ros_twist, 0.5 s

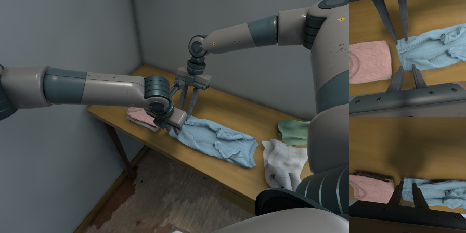R 568 -282 885, -18 27 -94, -82 -57 -1, 31. L 490 -191 888, 18 -26 -95, -82 -58 0, 30. Base. Head -24 49. Camera 127 -35 1418, 60 -27 -75, -41 -91 0

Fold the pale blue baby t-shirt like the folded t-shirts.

right_twist: {linear: {x: 0.000, y: 0.003, z: 0.001}, angular: {x: 0.00, y: 0.00, z: 0.00}}
right_gripper: {position: 0.031}
left_twist: {linear: {x: 0.002, y: 0.004, z: 0.000}, angular: {x: 0.00, y: 0.00, z: 0.00}}
left_gripper: {position: 0.030}
cmd_vel: {linear: {x: 0.000, y: 0.000}, angular: {z: 0.000}}
head: {pan: 0.00, tilt: 0.00}
